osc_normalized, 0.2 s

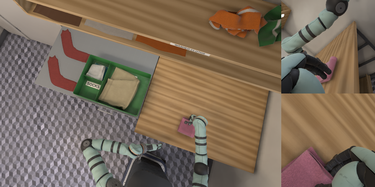R 633 -108 811, -45 -1 -89, 89 1 -45, 20, tips 13 23 105, 18 56 106, 3 56 106. L 380 73 877, 20 -32 -93, -50 78 -37, 52, tips 12 -7 105, 18 -72 105, 3 -72 105. Base. Camera 455 220 2073, 19 8 -98, 38 -93 0

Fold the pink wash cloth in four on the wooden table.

[0.048, 0.000, 0.013, 0.009, -0.024, 0.000, 0.48, 0.000, 0.000, 0.000, 0.000, 0.000, 0.000, 0.000, 0.000, 0.000, 0.000, 0.000, 0.000, 0.000, 0.000, 0.000, -0.30, 0.000, 0.000, 0.000, 0.000, 0.000, 0.000, 0.000, 0.000, 0.000, 0.000, 0.000, 0.000]
